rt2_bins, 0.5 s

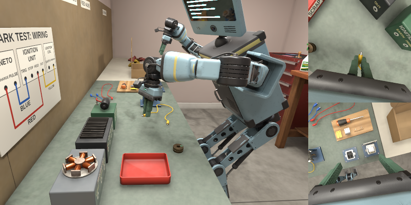R 404 -412 266, 30 -3 -95, -9 -100 0, 110. L 567 286 84, 13 7 -99, 47 -88 0, 10. Base. Camera 647 1078 436, -13 -93 -35, -99 12 4

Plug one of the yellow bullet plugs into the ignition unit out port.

0 128 128 128 128 128 128 0 185 175 111 128 128 40 255 128 128 128
